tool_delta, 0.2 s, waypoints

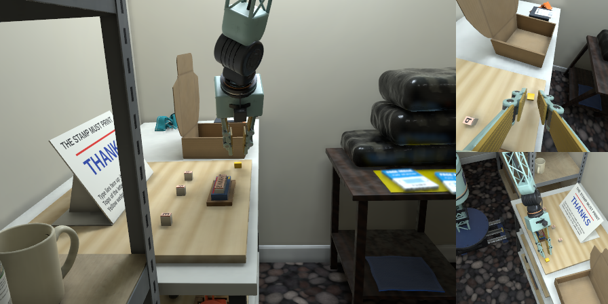R 14 308 1117, -3 81 59, 100 0 5, 30. Base. Camera 400, -1 28 96, 100 5 0

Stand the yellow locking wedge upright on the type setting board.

R494499511501506500500 B500500500
